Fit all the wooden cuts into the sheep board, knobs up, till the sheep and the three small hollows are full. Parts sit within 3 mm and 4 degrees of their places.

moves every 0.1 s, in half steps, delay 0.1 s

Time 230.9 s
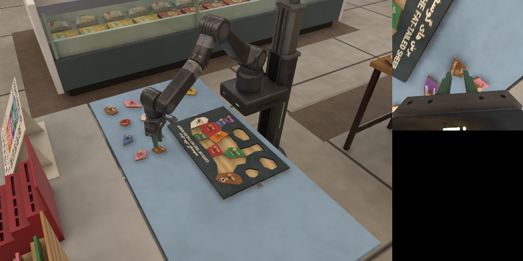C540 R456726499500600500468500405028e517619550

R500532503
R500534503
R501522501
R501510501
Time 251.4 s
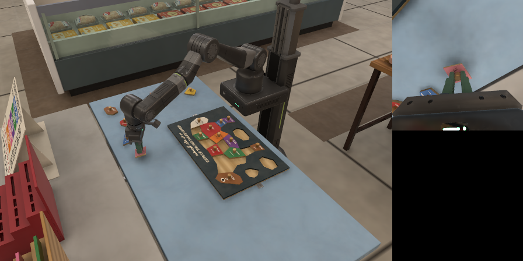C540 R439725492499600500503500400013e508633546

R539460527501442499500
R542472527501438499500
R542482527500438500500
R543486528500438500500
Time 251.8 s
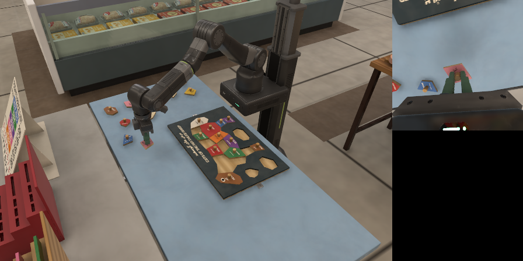C540 R448719497500600500547500412013e514621550

R542488530501438499500
R542490530501440499500
R542492530500440500500
R542494527500438500500
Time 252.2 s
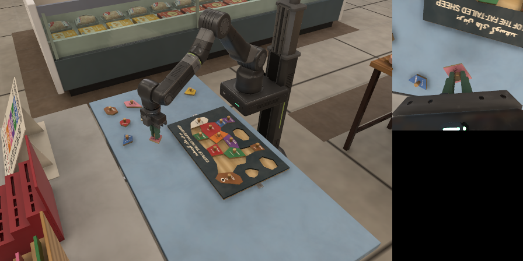C540 R457717503500600500581500442013e519613555

R542496527500438500500
R542496527500438500500
R542494530500438500500
R542496530501438499500
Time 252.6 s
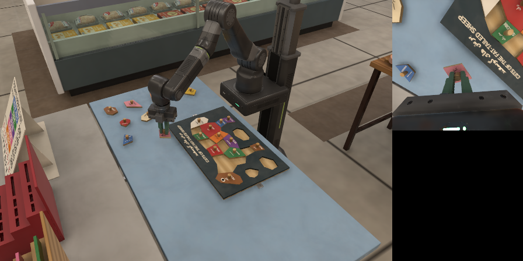C540 R466717509499600500599500486013e525606559

R540498528501438499500
R542498527500438500500
R543498528500438500500
R543498528500438500500
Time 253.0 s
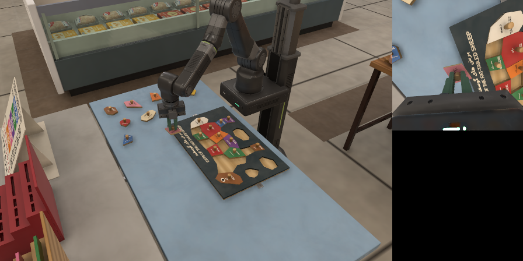C540 R475717515500600500595500532013e530601562

R540498528500438500500
R540498528500440500500
R540500528500440500500
R543502528501438499500
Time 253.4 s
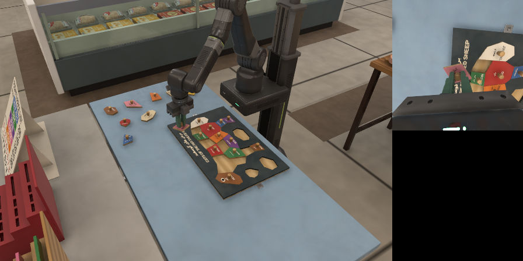C540 R483717520499600500570500571013e535596566

R542502527501438499500
R540504528499438499500
R540508528499438499500
R542514527500440500500
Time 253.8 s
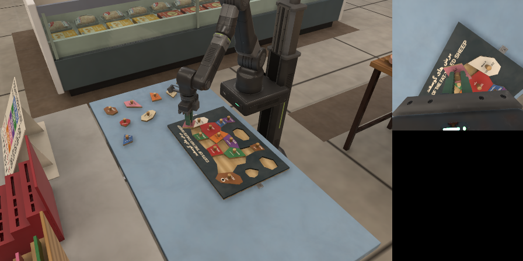C540 R492718526500600500530500595013e539592569

R536524524500448500500
R528534521500460500500
R515536510500478500500
R506532503
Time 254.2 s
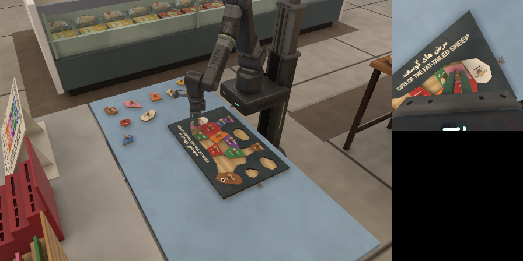C540 R498725530500600500500500600013e540593568

R501518501
hold
R500498503
hold
R501500501500498500500
